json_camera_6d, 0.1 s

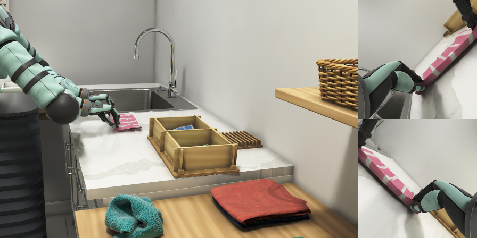R -239 21 1455, 49 79 37, 83 -55 8, 0, tips 12 32 106, 17 43 106, 3 43 106. L -286 -27 1622, 49 80 35, -84 54 -5, 0, tips 13 -32 106, 17 -44 106, 4 -42 106. Base. Camera 443, 3 -96 -27
{"right": {"position": [-0.239, 0.021, 1.455], "rotation": [-0.265, -0.272, 0.925, 0.831, -0.551, 0.076], "gripper": 0.000, "thumb": [0.012, 0.032, 0.106], "index": [0.017, 0.043, 0.106], "middle": [0.003, 0.043, 0.106]}, "left": {"position": [-0.286, -0.027, 1.622], "rotation": [0.232, 0.268, -0.935, -0.841, 0.539, -0.054], "gripper": 0.000, "thumb": [0.013, -0.032, 0.106], "index": [0.017, -0.044, 0.106], "middle": [0.004, -0.042, 0.106]}, "base": [0.000, 0.000, 0.000]}

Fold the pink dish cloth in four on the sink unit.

{"right": {"position": [-0.241, 0.024, 1.455], "rotation": [-0.265, -0.272, 0.925, 0.827, -0.557, 0.074], "gripper": 0.000, "thumb": [0.014, 0.047, 0.101], "index": [0.017, 0.033, 0.101], "middle": [0.004, 0.038, 0.104]}, "left": {"position": [-0.288, -0.024, 1.621], "rotation": [0.232, 0.268, -0.935, -0.839, 0.542, -0.053], "gripper": 0.000, "thumb": [0.014, -0.047, 0.101], "index": [0.017, -0.034, 0.103], "middle": [0.003, -0.038, 0.104]}, "base": [0.000, 0.000, 0.000]}
